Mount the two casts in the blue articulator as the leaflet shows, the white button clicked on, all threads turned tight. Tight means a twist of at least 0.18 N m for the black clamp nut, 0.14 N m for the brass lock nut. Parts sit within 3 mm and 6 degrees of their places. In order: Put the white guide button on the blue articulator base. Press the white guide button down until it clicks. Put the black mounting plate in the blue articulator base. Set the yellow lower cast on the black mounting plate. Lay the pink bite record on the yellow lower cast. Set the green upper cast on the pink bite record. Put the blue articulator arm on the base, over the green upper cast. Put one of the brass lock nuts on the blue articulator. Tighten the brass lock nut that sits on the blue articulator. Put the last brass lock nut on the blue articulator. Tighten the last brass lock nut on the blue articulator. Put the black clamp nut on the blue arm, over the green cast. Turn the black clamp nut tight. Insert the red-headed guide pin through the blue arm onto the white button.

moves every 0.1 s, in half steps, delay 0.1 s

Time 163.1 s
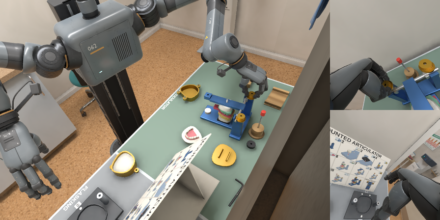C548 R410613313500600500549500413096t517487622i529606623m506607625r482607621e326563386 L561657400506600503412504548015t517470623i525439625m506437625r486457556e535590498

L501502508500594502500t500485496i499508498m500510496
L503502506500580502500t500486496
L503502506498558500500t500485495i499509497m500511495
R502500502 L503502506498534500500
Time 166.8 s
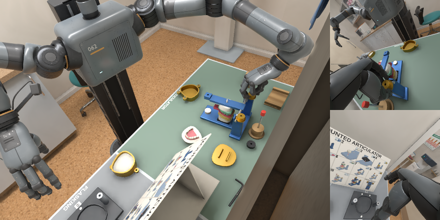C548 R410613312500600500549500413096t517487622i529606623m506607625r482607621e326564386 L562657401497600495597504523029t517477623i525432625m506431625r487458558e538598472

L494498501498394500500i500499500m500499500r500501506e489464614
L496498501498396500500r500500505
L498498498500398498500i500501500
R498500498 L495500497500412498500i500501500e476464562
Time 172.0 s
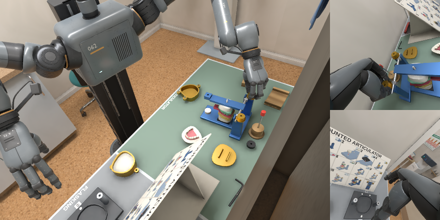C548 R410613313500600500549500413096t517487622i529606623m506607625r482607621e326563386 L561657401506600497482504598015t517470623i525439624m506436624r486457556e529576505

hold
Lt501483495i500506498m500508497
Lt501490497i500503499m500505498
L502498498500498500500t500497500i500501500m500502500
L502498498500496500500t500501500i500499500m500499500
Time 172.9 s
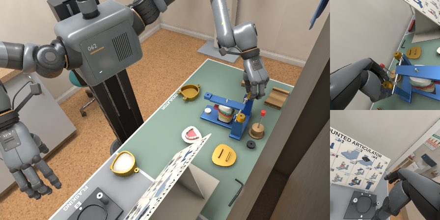C548 R410613313500600500549500413096t517487622i529606623m506607625r482607621e326563386 L561657400506600497471504596021t517473624i525437625m506435625r486457556e529577505

L500500498500424500500i501493500r500501505
L499500496500406500500r500501505
L501500496498396498500t500501500i500497500r500501505
R500500498 L503500494498394498500r500501505
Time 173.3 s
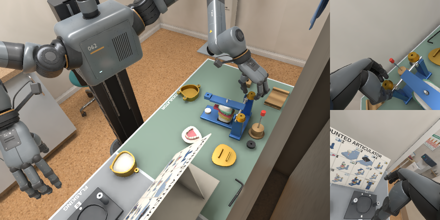C548 R410613313500600500549500413096t517487622i529606623m506607625r482607621e326563386 L561657400506600502421504561032t517478623i526430625m506429625r487458561e531578502

L501500496500394500500r500501505
L502500498500394500500
L502500500502394500500e502500393
L502502502502392500500e491496392
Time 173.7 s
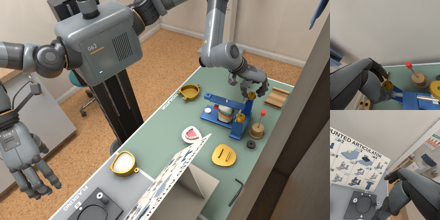C548 R410613313500600500549500413096t517487622i529606623m506607625r482607621e326563386 L562657400504600504401504486032t517478623i526429625m506429625r487460566e534578483

L500500500502394500500
L500500500502394502500e486514411
L500502502501394504500e480510416
L501502504500394502500e468494416
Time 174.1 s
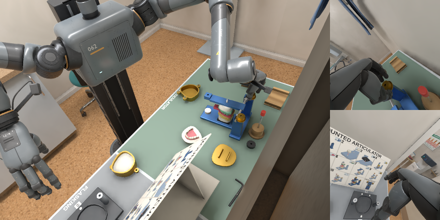C548 R410613312500600500549500413096t517487622i529606623m506607625r482607621e326564386 L563657400499600506442505419032t517477623i526429625m506429625r487460566e532579462

L499500504502396502500e460490417
R500500500 L498498502502402500500e457494421
R498500500 L498500500500422500500e451494424
L498498498500446500500e453496436
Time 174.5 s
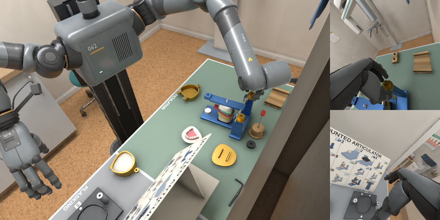C548 R410613313500600500549500413096t517487622i529606623m506607625r482607621e326563386 L563657401495600505515505401032t517477623i526429625m506429625r487460566e524578444

L500496498498470500500e471500462
hold
hold
L500500502
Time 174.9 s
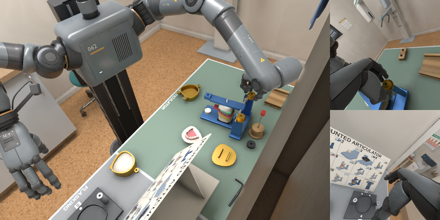C548 R410613313500600500549500413096t517487622i529606623m506607625r482607621e326563386 L563657400494600503533504406032t517477623i526429625m506429625r487460566e518578436

Lt500498500i500502500m500503500
L500500502500502500500t500493500i499508500m500506500
R500500500 L500500502500504500500t500490500i499510500
L500500502500508500500t500496500i500505500m500506500e507498505
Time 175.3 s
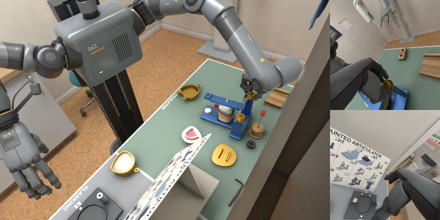C548 R410613313500600500549500413096t517487622i529606623m506607625r482607621e326563386 L563657400494600503532504405024t517474623i525433625m506433625r487460566e518578436

L500502500500514500500t500502500m500503500e507496509
L500502500500532500500t501486496i499507498m500507497r500500499e508488517
L500500498500552500500t503470488i499515494m500514493r500500497
L500498498500578500500t503469488
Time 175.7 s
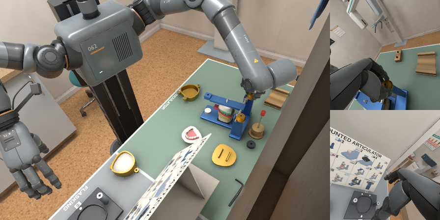C548 R410613313500600500549500413096t517487622i529606623m506607625r482607621e326563386 L563657400494600504514505401017t517471623i525438624m506437624r487460566e519576438

L498498500500598500500t503470487i499515494m500514493r500500497e515454554
L498498500500608500500r500500497e536470584
R503498504 L498498500500608500500t504467485i499516494m500516492e544488599
L498498502498610498500t504466484i499517493m500517492r500500497e545504611
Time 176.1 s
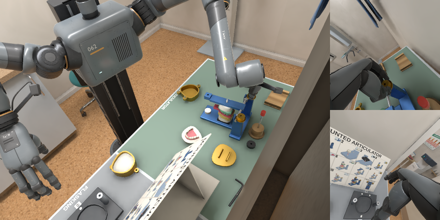C548 R410613312500600500549500413096t517487622i529606623m506607625r482607621e326563386 L563657400498600507443505418015t517469623i525438624m506436624r487459562e523568449

L498498502498610500500t504468486i499516494m500516493r500500497e540512618
L498496502500610500500t503470487i499515495m500515493e530518619
L498496502500610500500t503473488i499514495m500514493r500499497e523528624
L500496502498608500500t503475490i499513496m500513494
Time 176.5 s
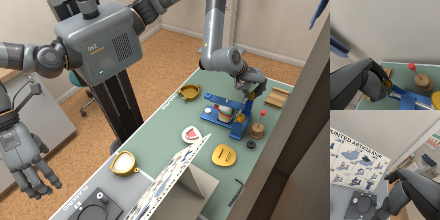C548 R410613313500600500549500413096t517487622i529606623m506607625r482607621e326563386 L562658400503600506401504489015t517469623i525438624m506436624r487459559e531570474

R498500500 L500498502498608500500t502477491i499512496m500512495e500534615
L500498502500610500500i499511496m500511495r500499499
L501498504500608500500t502478492
L503496504498586500500t502479492i499510496m500511495
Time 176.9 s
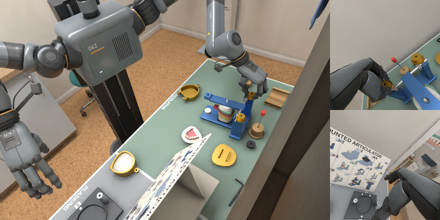C548 R410613313500600500549500413096t517487622i529606623m506607625r482607621e326563386 L561658400506600502425503566015t517469623i525438624m506436624r487458557e532577498

L502496502498560500500r500499500
L502496500498532500500t502478492i499511496
R498500500 L502496500t502475491i499512496m500512495
L502496500500500500500t503472489i499513495m500513494
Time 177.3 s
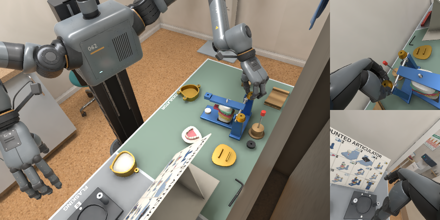C548 R410613313500600500549500413096t517487622i529606623m506607625r482607621e326563386 L561657400506600498456505590016t517470623i525438624m506437624r486457556e530578506

Lt503470488i499516495m500516493
Lt502476491i499513496m500513495
L502496500500498500500t501491498i500505499m500505499
L500496500500496500500t500501500i500499500m500499500
R500500500 L500496502500492500500i500498500m500498500
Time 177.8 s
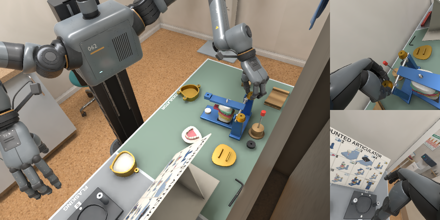C548 R410613313500600500549500413096t517487622i529606623m506607625r482607621e326563386 L561657400506600498455504589017t517471623i525439624m506437625r486457557e530578506

L500498502500484500500t500501499i500498499m500498499
R500500500 L500500502500468500500t500501499i500497499m500497499
L500500500500448500500t500504500i501495500m500495500r500500501
L502502498500422500500t500505500i501492500m500494500r500501505
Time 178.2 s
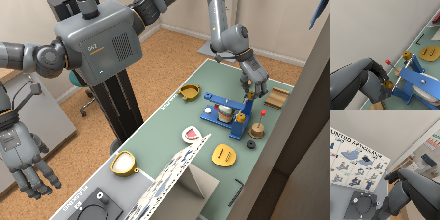C548 R410613313500600500549500413096t517487622i529606623m506607625r482607621e326563386 L561657401506600499439504579022t517473623i525435624m506433624r486457557e530578505

L502502498500400500500t500504501i500495501m500496501r500503507e518492425
L501500496500390500500r500502507
L501498496500388500500r500501505e511488389
R498500500 L501500496502390500500r500500503
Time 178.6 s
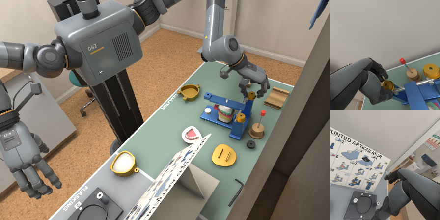C548 R410613313500600500549500413096t517487622i529606623m506607625r482607621e326563386 L562657400504600503401504516032t517477623i526429625m506428625r487460564e533577491

L502500498502390500500e497500387
L500502502502388500500r500500501
L502502502502390500500
R502500500 L503502504502390502500e486524415
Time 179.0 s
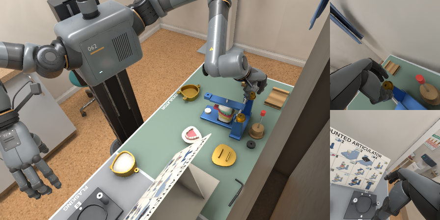C548 R410613313500600500549500413096t517487622i529606623m506607625r482607621e326563386 L562657400501600506422505437032t517477624i526429625m506428625r487459566e533577468

L501504504502390502500e472504415
L498502502500400502500e463488418
R498500500 L498498500500412500500e464492430
L498498502500422500500e461492435
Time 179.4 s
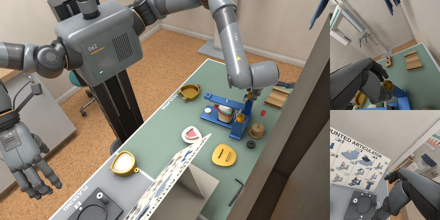C548 R410613313500600500549500413096t517487622i529606623m506607625r482607621e326564386 L563657401496600505490505401032t517477624i526429625m506428625r487459566e528579450

L498500502500436500500e454492432
L500498500500456500500e458498443
L500496498500478500500
hold
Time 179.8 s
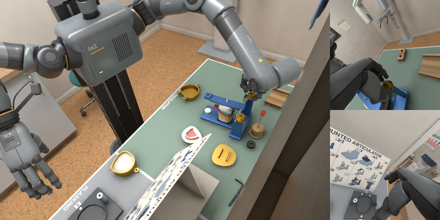C548 R410613313500600500549500413096t517487622i529606623m506607625r482607621e326564386 L563657401495600503532505405032t517477624i526429625m506428625r487459566e519577437

hold
R500498502
hold
Lt500499500i500501500m500502500
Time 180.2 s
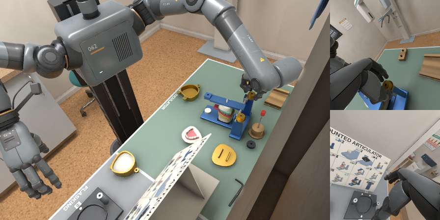C548 R410613313500600500549500413096t517487622i529606623m506607625r482607621e326564386 L563657401495600503533505406032t517477624i526429625m506428625r487459566e518578436

L500502500500502502500t500495500i499505500m500506500
L500502502500504500500
L500500502500508500500t500495500i499506500m500506500
L502498502500512500500t500501500i499506500m500506500
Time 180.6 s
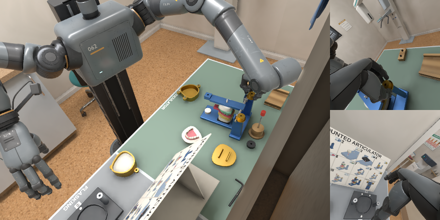C548 R410613313500600500549500413096t517487622i529606623m506607625r482607621e326564386 L563657401494600504531505405024t517474624i525434625m506434625r487459566e518578436

L500500500500526500500t501493498i500503499m500504498e511490519
R500500500 L500500500500546500500t502478493i499509496m500509495r500500498
L500500500498572500500t504463484i499516493m500515491r500500497
L500498500500596500500t505457478i498521491m500518490e509452549
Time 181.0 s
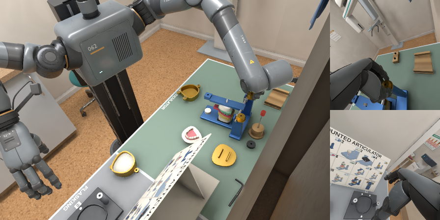C548 R410613313500600500549500413096t517487622i529606623m506607625r482607621e326563386 L563657401495600505503505400017t517472623i525438624m506438624r487459565e519575439

L498498500500606500500r500500497e531466579
L500498502500610500500t505458478i498522491m500520490r500500497e543484597
L500496502498610500500t505460480i498521491e545500609
R503498504 L500496502498610500500t504462482i498520492m500519491r500500497e540510614
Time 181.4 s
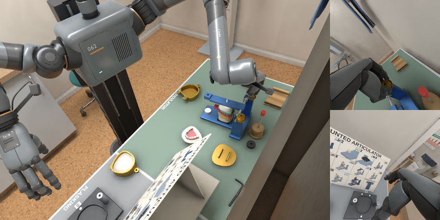C548 R410613312500600500549500413096t517487622i529606623m506607625r482607621e326563386 L562658400500600507429505429015t517470623i525438624m506438624r487459562e525568454

L498496502500608500500t504465484i499518493m500517492e530516617
L498496502500610500500t503469487i499515495m500514494r500499497e525530624
L500496502500610500500t502473490i499513496m500512495
R498500502 L498498502498610500500t501477492i499513496m500511495r500499498
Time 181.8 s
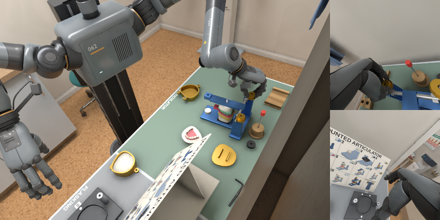C548 R410613312500600500549500413096t517487622i529606623m506607625r482607621e326564386 L562658400504600506400504505015t517470623i525438624m506438624r487459558e532572479

L498498502498610500500t501479493i499511496m500510496r500499498e491530608
R498500498 L501498504500610502500t501481494i499510496m500509496
R498500498 L501498504500592500500t501482494r500499499
L500498502498564500500t501480493i499511496m500510495
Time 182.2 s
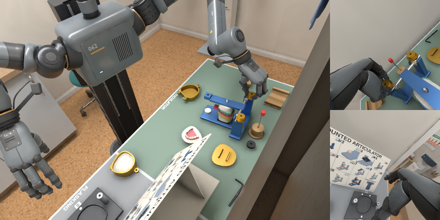C548 R410613313500600500549500413096t517487622i529606623m506607625r482607621e326564386 L561658400506600501436503577016t517470623i525437624m506438624r486458556e531577502

L500496502498536500500t501476492i499513496m500512495
L500496500500514500500t502472489i499515495m500514494
L500496500500502500500t502470488i499516494m500515493
Lt502471488i499515494m500514493
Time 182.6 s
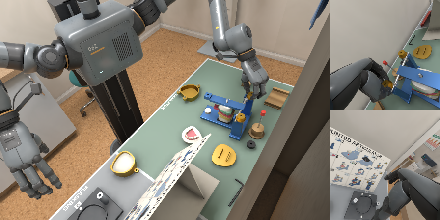C548 R410613313500600500549500413096t517487622i529606623m506607625r482607621e326564386 L561658401506600498456504590016t517470623i525438624m506438624r486457556e529577506

Lt502474490i499513495m500512494
Lt501488497i500506499m500506498
L500496500500496500500t501500500i500499500m500500501
L500496500500492500500t500501500i500499500m500499500
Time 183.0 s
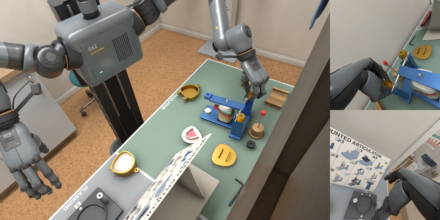C548 R410613313500600500549500413096t517487622i529606623m506607625r482607621e326564386 L561657401506600498455504589017t517471623i525437624m506438624r486457556e529578506

R500500500 L500498500500488500500t500501500i500499500m500498500
L500498500500472500500t500501499i500498499m500498499
L500500500500452500500t500503500i500496500m500496500
L500502500500428500500t500505500i501493500m500494500r500502504
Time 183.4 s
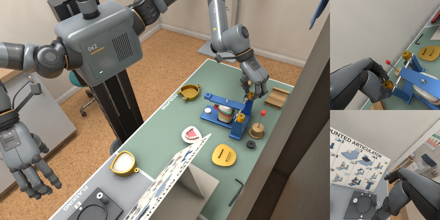C548 R410613313500600500549500413096t517487622i529606623m506607625r482607621e326564386 L561657400506600499441504580022t517474623i525435624m506435624r486457556e530578505

L502500498500404500500i500495501r500503506
L501500496500392500500t500502500r500502508e518488409
L501500496500390500500
L501500496500388498500m500499500r500500504e505490386
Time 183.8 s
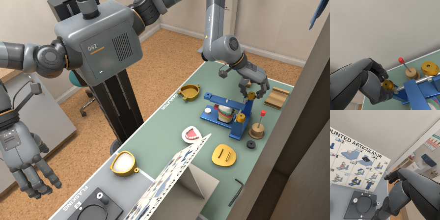C548 R410613313500600500549500413096t517487622i529606623m506607625r482607621e326563386 L562657400505600503402504521032t517478623i526429625m506430625r487460563e533577492

L502502500502388500500r500500503
L502500502502388500500
L503502504502390502500e489514407
L503502504502390502500
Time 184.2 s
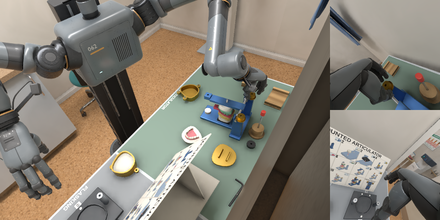C548 R410613313500600500549500413096t517487622i529606623m506607625r482607621e326564386 L563657400501600506420505441032t517478623i526429625m506429625r487460567e533577469

L500502502502390502500e478514414
L499504504502398502500e467496420
L500498502500408500500e464490428
L498498500500420500500e460492431
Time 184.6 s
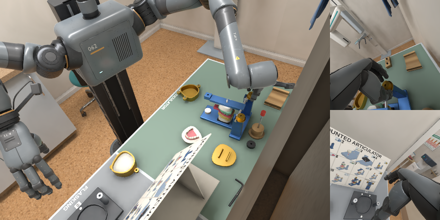C548 R410613313500600500549500413096t517487622i529606623m506607625r482607621e326563386 L563658401496600506487505401032t517478623i526429625m506429625r487460567e528579451

L498500500500434500500e454492430
L500498500500450500500e453496438
L500496500500474500500
L500498498
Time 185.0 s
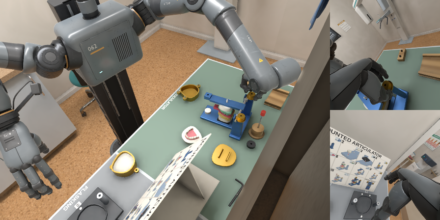C548 R410613313500600500549500413096t517487622i529606623m506607625r482607621e326563386 L563657401495600503532505405032t517478623i526429625m506429625r487460567e519578437

hold
hold
L498500502500502500500t500497500i500504500m500504500
L498500500500504500500t500491500i499506500m500505500
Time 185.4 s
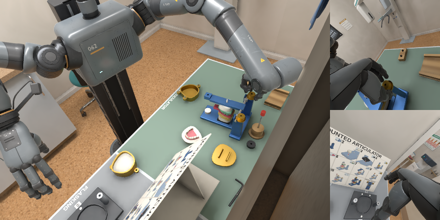C548 R410613313500600500549500413096t517487622i529606623m506607625r482607621e326563386 L563657401494600503533505406032t517477623i526429625m506429625r487460567e518578436

R498500500 L500500500500508500500t500490500i499506500m500505500
L500502500500516500500t500496500i499506500m500505500e505494509
L500502500500534500500t500502500m500505500e511486521
L500502502500554500500t501489497i500506498m500505498r500500499
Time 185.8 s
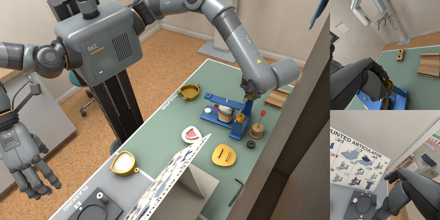C548 R410613312500600500549500413096t517487622i529606623m506607625r482607621e326563386 L563657400495600504523505403019t517471624i525436625m506435625r487460567e519577437

L500500500500580500500t502473490i499512495m500511494r500500497
R500500500 L498498500500600502500t504461482i499517493m500516492e514454557
L496498501500608502500t504464483m500515493r500500497e538474588
L496498501500612500500t504464483i499517494m500516493r500500497e547490605
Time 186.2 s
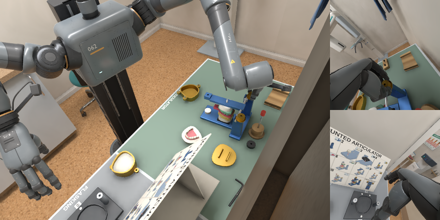C548 R410614312500600500549500413096t517487622i529606623m506607625r482607621e326563386 L563658400497600507459505409015t518469623i525439624m506437624r487460564e520569445

L496496503498610500500t503466484r500500497e543502611
L497496505498610500500t502468486i499516494m500515493r500500497e536508616
L499496504500610500500t502471488i499514495m500513494r500500497e529516621
L499496504500610500500t501475491i499512496m500511495e522528628
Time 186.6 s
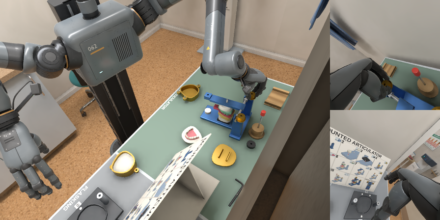C548 R410613312500600500549500413096t517487622i529606623m506607625r482607621e326563386 L562658400502600507405504470015t518469623i525439624m506437624r487460560e530569467

R500498502 L499496504498608500500t501478493i499510497m500510496r500499498
L499496506498612500500t501480493i499509497m500509496r500499498e499536623
L499498506500610500500t500482494i499508497m500508497
R498500500 L501498504500606500500t500484495i499507498m500507497r500499499
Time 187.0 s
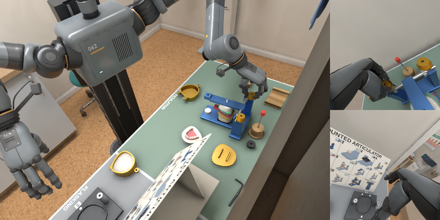C548 R410613313500600500549500413096t517487622i529606623m506607625r482607621e326564386 L561658400506600503414503551015t518469623i525438625m506436624r487459558e532575494

L503498504498586500500m500508497
L503496504498558500500t501481494i499509497m500509496r500499499
L504496501498530500500t501480493m500510496r500499499
Li499510497
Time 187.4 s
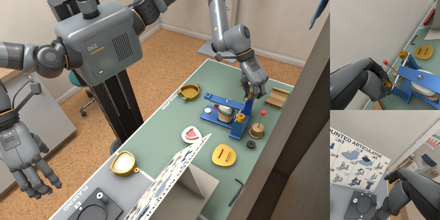C548 R410613313500600500549500413096t517487622i529606623m506607625r482607621e326563386 L561658400506600499454504589016t517469623i525438625m506436624r487458557e530578505

R498500500 Lt501479493
hold
Lt501484495i499507498m500508497
L502496500500496500500t500494499i500502499m500503499
L502496500502494500500t500501500i500499500m500499500
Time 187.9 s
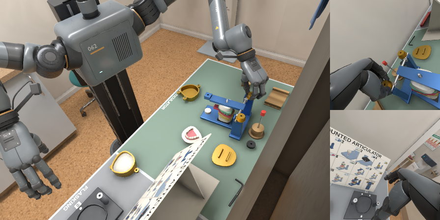C548 R410613313500600500549500413096t517487622i529606623m506607625r482607621e326563386 L561658400506600498456505590016t517470623i525438625m506436624r486457556e530578506

L502496500502492500500t500501500i500499500m500499500
L502498502500484500500t500501500i500498500m500498500
L500500502498466500500t500501500i500497500m500497500
L500500500500444500500t500505500i501493500m500494500r500501502
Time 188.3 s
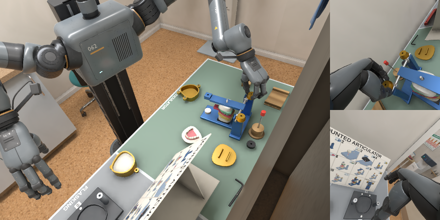C548 R410613313500600500549500413096t517487622i529606623m506607625r482607621e326563386 L561657400506600499450504586020t517472624i525437625m506435625r486457556e530578505

R502500500 L502500498500418500500i501492500m500494500r500501505
L504502497500400500500i501495500m500497500r500502508
L501500494500390498500r500502507
R498500498 L501500496500390498500r500501505e511490389
